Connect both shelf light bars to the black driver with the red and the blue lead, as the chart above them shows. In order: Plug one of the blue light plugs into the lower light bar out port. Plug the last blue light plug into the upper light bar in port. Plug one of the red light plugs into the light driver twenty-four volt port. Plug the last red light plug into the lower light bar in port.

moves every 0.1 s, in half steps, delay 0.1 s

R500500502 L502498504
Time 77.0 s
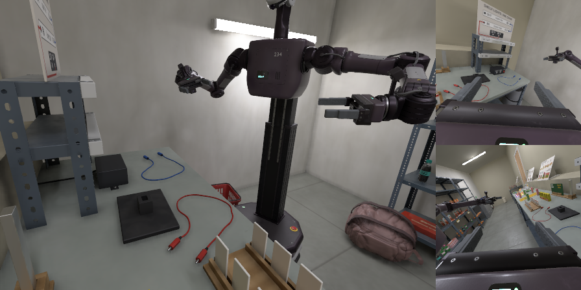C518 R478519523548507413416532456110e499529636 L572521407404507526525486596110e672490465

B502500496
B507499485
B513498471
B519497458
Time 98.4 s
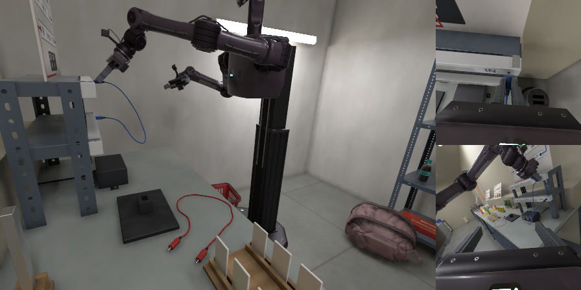C518 R443519564498507400405532505110e518529651 L384515473441573466450500586011e489473460

L485500489
L481500487
L479500485
L479500485
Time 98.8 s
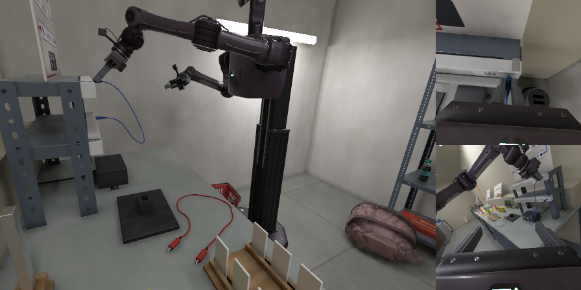C518 R443519565498507400405532504110e518529651 L383515471442574466450501586011e488472462

L481500487
L483500489
L494500494
L504498500
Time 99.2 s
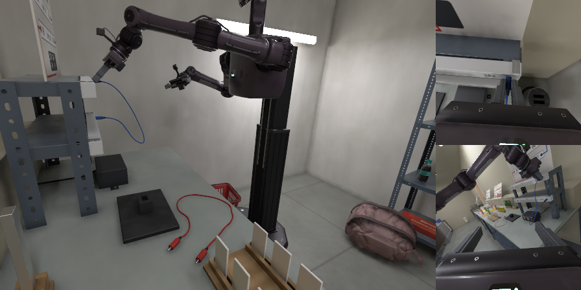C518 R444519565498507400405532504110e518529651 L382515471443575466450501587011e488472464

L506498502
hold
hold
hold
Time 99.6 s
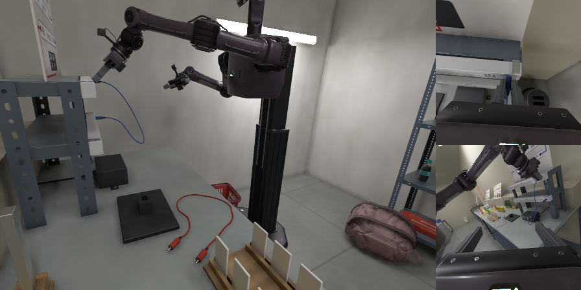C518 R442519564498507400405532505110e518529651 L383515471442573465450501586011e489472461

L504498502500500502518
hold
hold
hold
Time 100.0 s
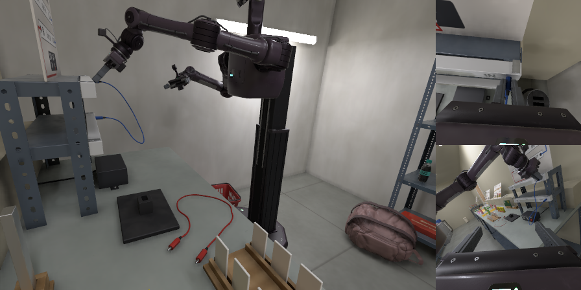C518 R443519564498507400405532505110e518529651 L383515471441573465449500586016e489472461

hold
hold
hold
hold
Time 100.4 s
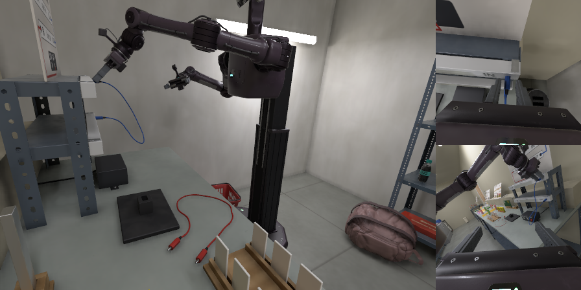C518 R443519565498507400405532505110e518529651 L383515472441573465450500586029e489472461

L506498498
L508496495
hold
hold
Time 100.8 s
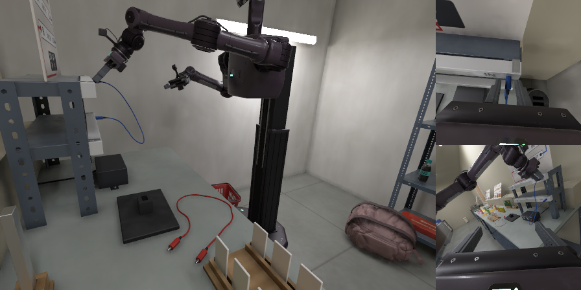C518 R443519565498507400405532505110e518529651 L383514471441573465450500586029e489472460

hold
L539478519
L575460539500498500500e513466483
L593468544500494500500e523426488
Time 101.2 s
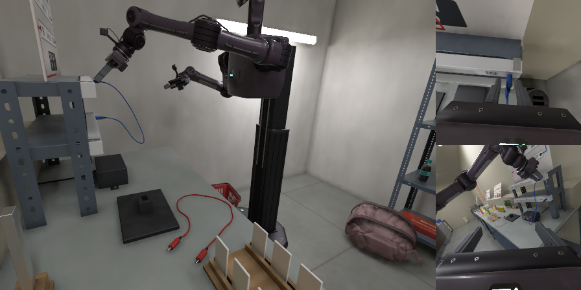C518 R442520564498507400405532505110e518529651 L386513473441573466450500586029e490472459

L603496535502490498500e532410492
L600522493502486498500e537432478
L587536452500486498500e542456461
L571542423502488498500e547464455
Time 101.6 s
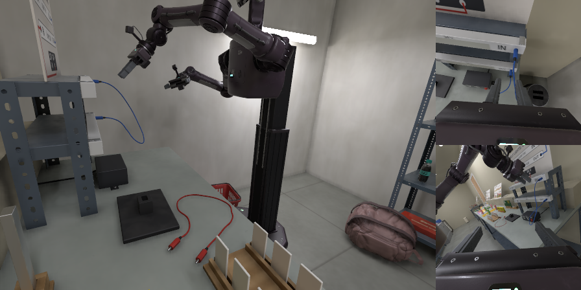C518 R443519565498507400405532504110e518529651 L407511479443573462444500583029e497456454

L558542410502490498500e549464457
L554542410502490498500e548470463
L554542412502490498500e545490457
L554540412500490498500
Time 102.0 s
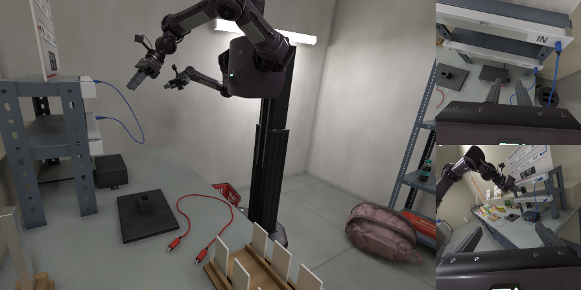C518 R443519564498507400405532504110e518529651 L420521461447574458437500578029e509448443

L552540410500490498500
L552542408500490498500
L550542411500490500500
L550542413500490500500
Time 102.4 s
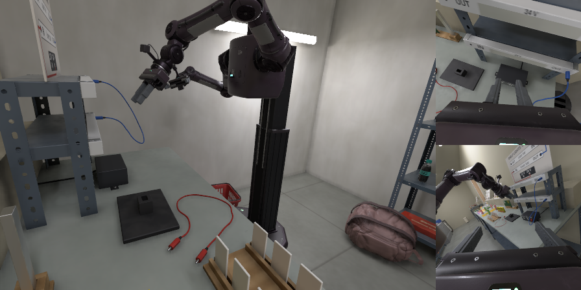C518 R443519565498507400405532505110e518529651 L432530441451574454432500573029e520452431

L552542412500490500500
L552540412502490500500
L552540412502492500500e565550458
L552542412500492500500e568556461
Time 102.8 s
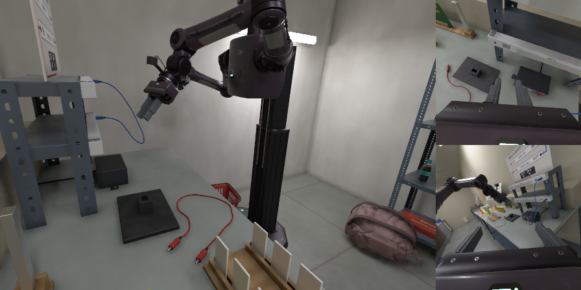C518 R443519564498507400405532505110e518529651 L443540422455575451426500567029e533460421

L552542410500490500500e566556470
L550540413500490500500e563550478
L550540413500490500500
L550540413500490500500
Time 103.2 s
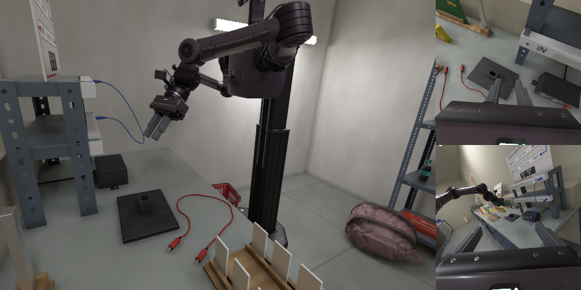C518 R443519564498507400405532505110e518529651 L454549402459575448421500562029e549472414

L551540415500490500500
L551540415500490500500
L551540415500492500500e542532497
L549540415500492500500e534530500
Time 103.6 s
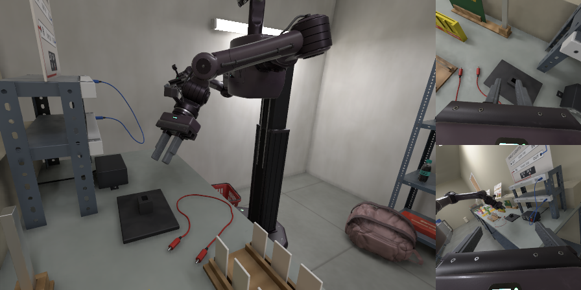C518 R443519564498507400405532505110e518529651 L465559382464576445417500555029e561478413

L551546417500490500500
L543552427500490502500
L538562437500490500500
L531568452500492500500
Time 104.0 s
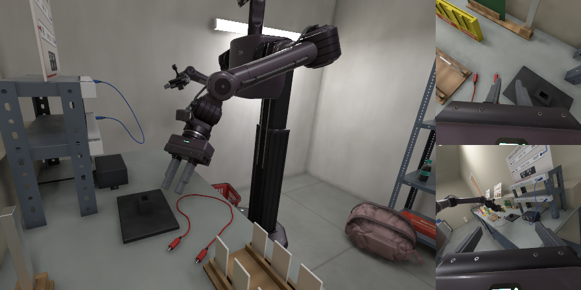C518 R443519564498507400405532505110e518530651 L476570364468576443413500549029e566483413

L522568465500492500500
L513542483
L504512498
L502498504
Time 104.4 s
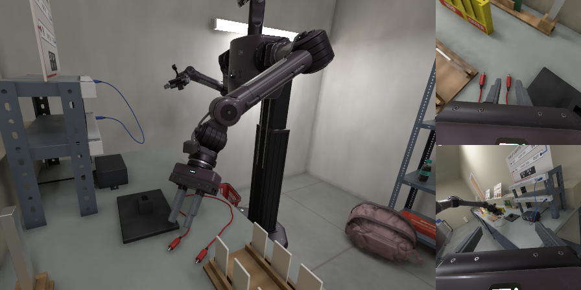C518 R443519564498507400405532505110e518530651 L481584355471576442410501545029e561486412

hold
hold
hold
L498498502
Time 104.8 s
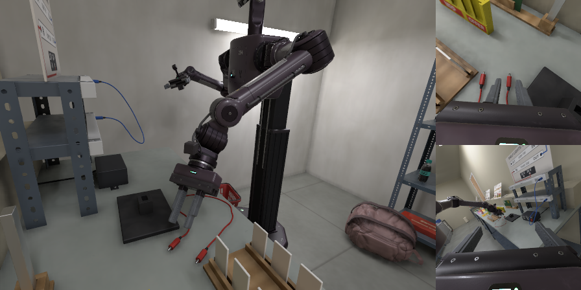C518 R443519564498507400405532505110e518530651 L481584356471576442410500545029e562486412

L498498504
hold
L500496504
hold
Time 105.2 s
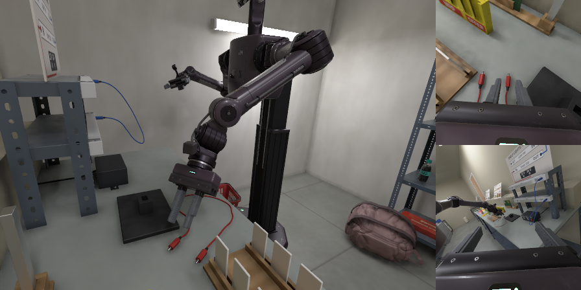C518 R443519564498507400405532505110e518530651 L480584356471576442411501545029e561486412

hold
L495524488500500502500
L491546479e462528502
L493546484
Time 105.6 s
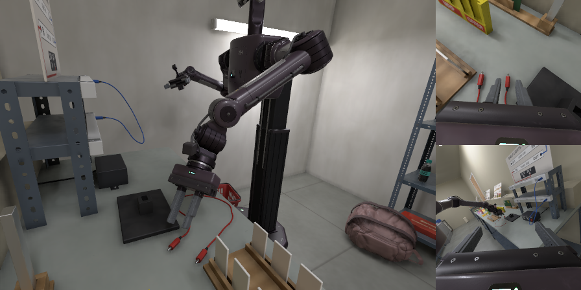C518 R443519564498507400405532505110e518529651 L480585355471576442410500544029e559487412

L498534494
L500516500
hold
hold
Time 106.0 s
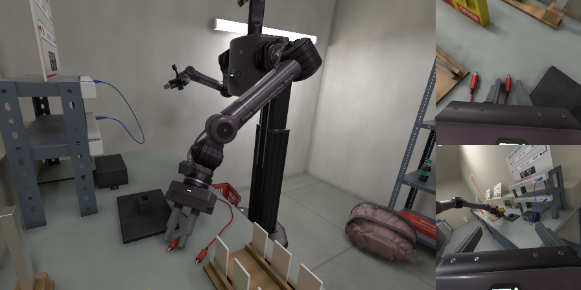C518 R443519564498507400405532505110e518529651 L478594352471576442411500545029e554491413

L502498502500500500471
hold
hold
hold
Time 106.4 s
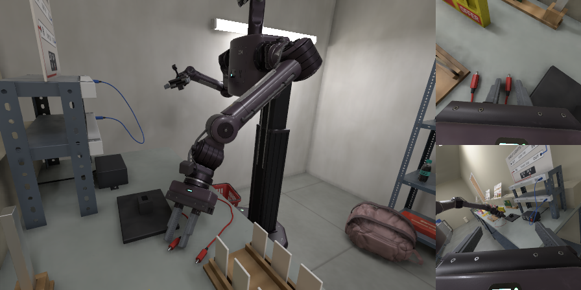C518 R443519564498507400405532505110e518529651 L479594352471576442411500545029e554491413

hold
hold
hold
hold
L495458512500504500500
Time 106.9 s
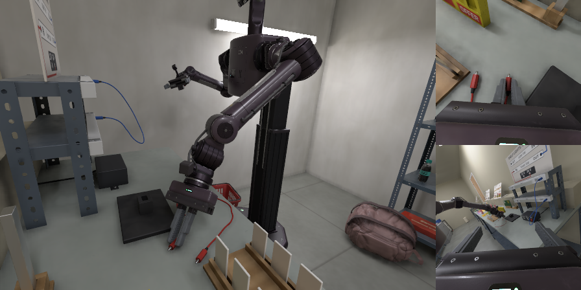C518 R443519564498507400405532505110e518529651 L479594352471576442411500545011e554491413

L490420527500508500500
L485404539500510500500
L477406550500514500500
L466426568500516500500
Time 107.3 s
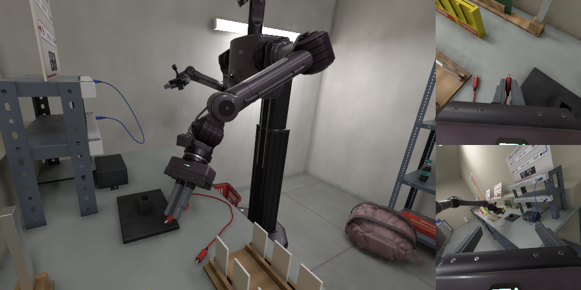C518 R443519564498507400405532505110e518529651 L476577359467576444414500550011e562487412

L460454587500516500500
L454482597500516500500
L453502601500516500500e466496500
L455510601500514500500e456496497
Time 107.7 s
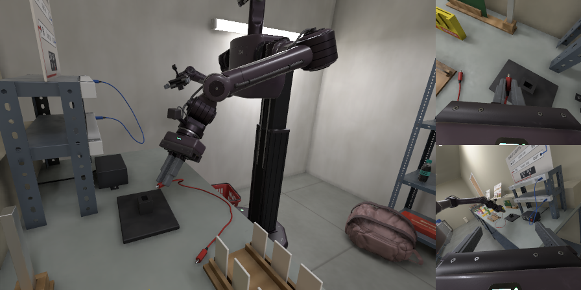C518 R443519564498507400405532505110e518529651 L466569378460576448421500561011e565485413

L455510601500514500500e450498497
L457514601500514500500
L457514601500514500500
L457514601500514500500
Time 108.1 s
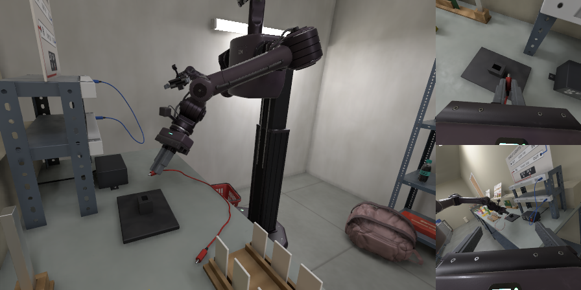C518 R443519564498507400405532505110e518529651 L455572400455576453428500569011e554484412

L455512601500514500500
L455512601502514500500e427508519
L456512599502514500500e425504519
L456512599500514500500
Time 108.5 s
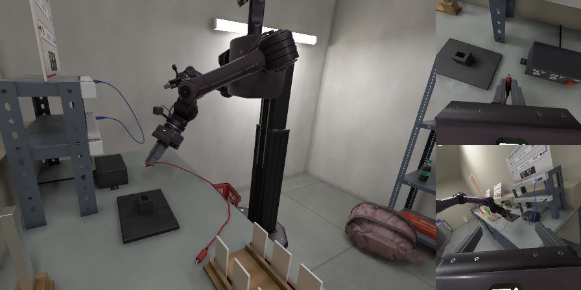C518 R443519564498507400405532505110e518529651 L445576423450576458436500577011e540487415

L456514597500514500500
L453524585500514500500
L450532565500514502500
L452540531500514502500
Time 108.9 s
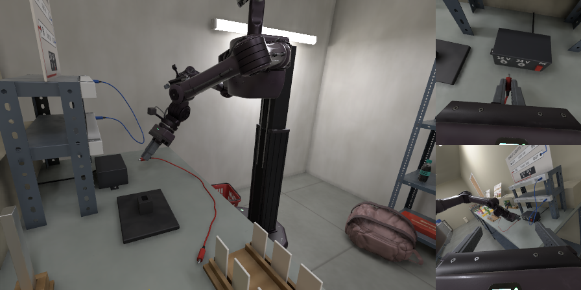C518 R443519565498507400405532505110e518529651 L433581443446576464444500583011e524490421

L460544503500512500500
L478528493
hold
hold
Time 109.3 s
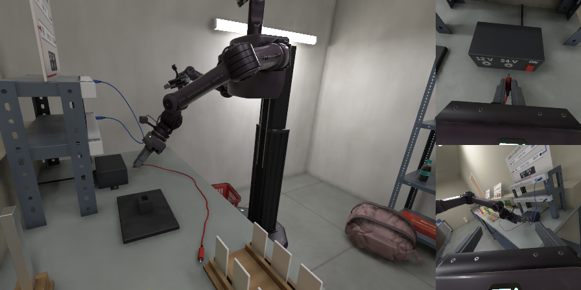C518 R443519564498507400405532505110e518529651 L426588445444576467450500586011e517494426

L504496498500500502500
hold
hold
hold
hold
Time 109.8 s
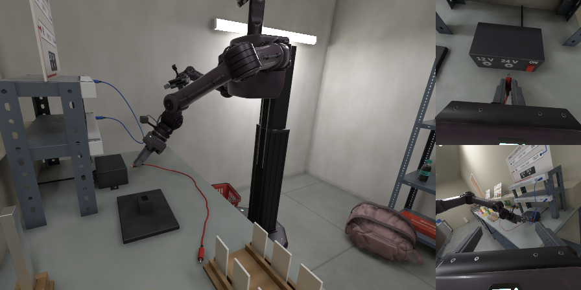C518 R443519564498507400405532505110e518529651 L426588445443576467450500587011e517494425

L504500498
L506500498
hold
hold
hold
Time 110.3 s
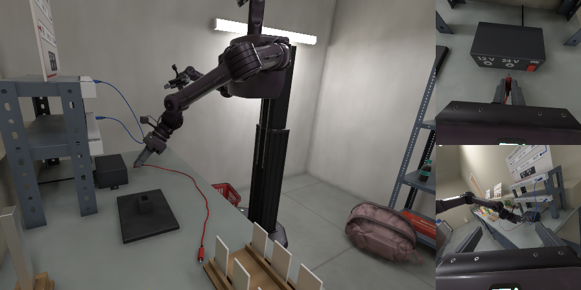C518 R443519564498507400405532505110e518529651 L427588444443576467450500586011e518494425

L489498493e489498509
L479498487e483494511
L479498487e487498509
L485498491
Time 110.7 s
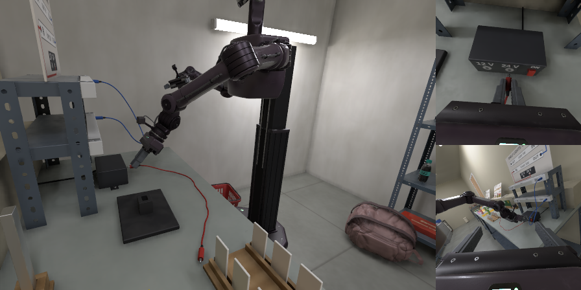C518 R443519564498507400405532505110e518529651 L423588443443576467450500586011e516493426

L489498491
L489498491
L485498489500500500500
L481500487
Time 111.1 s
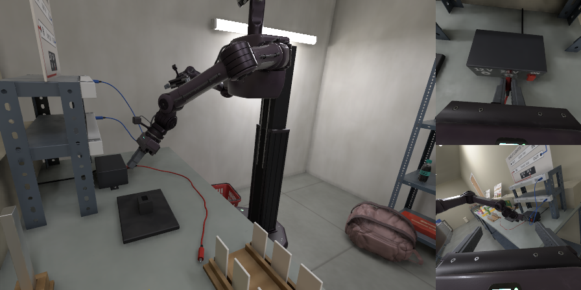C518 R443519565498507400405532504110e518529651 L421588441444576468450500587011e515493427

L479500485
L477500483
hold
hold
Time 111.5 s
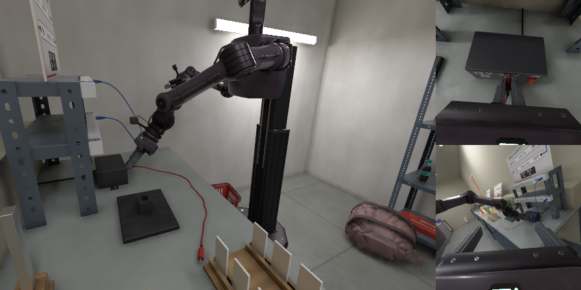C518 R443519565498507400405532504110e518529651 L420588441445577468450500587011e513494428

L493498492
L504496500
L506496502
hold
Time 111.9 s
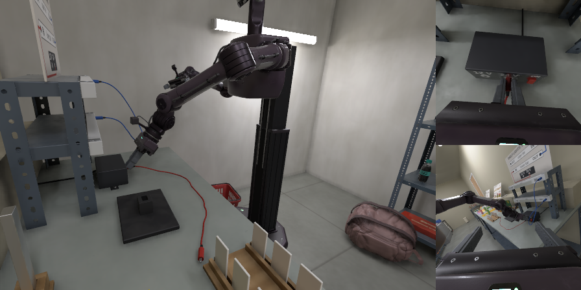C518 R442520564498507400406532505110e518529651 L420588441444576468450500587011e514494428

hold
hold
L504496502500500500518
hold
hold
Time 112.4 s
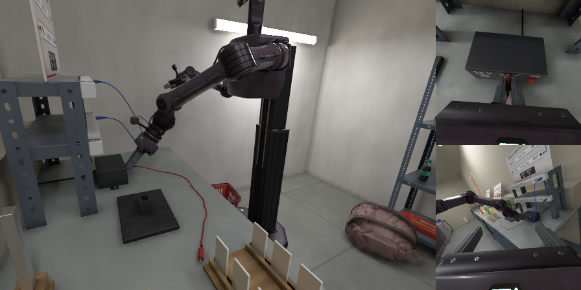C518 R443519564498507400405532505110e518529651 L420588441444576468450500587011e514494427

hold
hold
hold
hold
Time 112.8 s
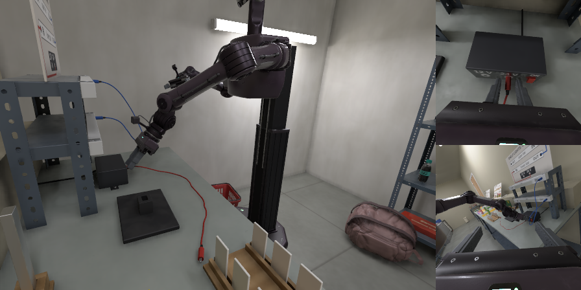C518 R443519565498507400405532505110e518529651 L420588441444576468450500587029e514493427

hold
hold
hold
L530468492500496502500
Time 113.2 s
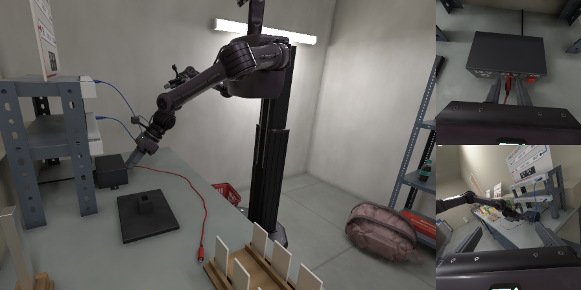C518 R443519564498507400405532505110e518529651 L420588441444576468450500587029e514493427

L555442480500490502500
L563452450500482500500
L565476422500476500500
L564488410500474500500e550486475
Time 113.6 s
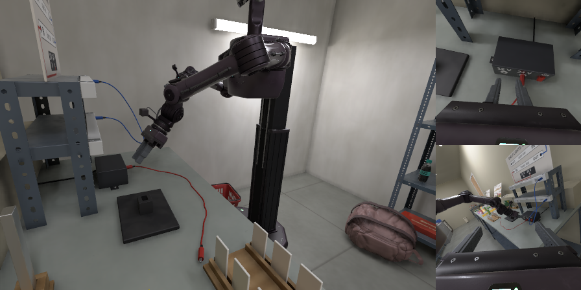C518 R443519565498507400405532504110e518529651 L431579434447576462442500581029e523490422

L564490410500474500500
L564490412498474500500
L564488412498474500500
L564488412500474500500
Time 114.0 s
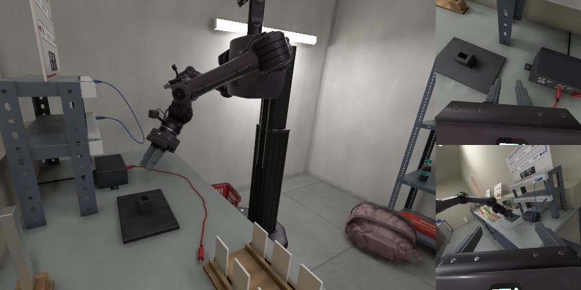C518 R443519564498507400405532505110e518529651 L445577414455576452427500568029e535487416

L566488413500474500500
L566488413498474500500
L564488414498474500500e540490493
L564488414500474500500
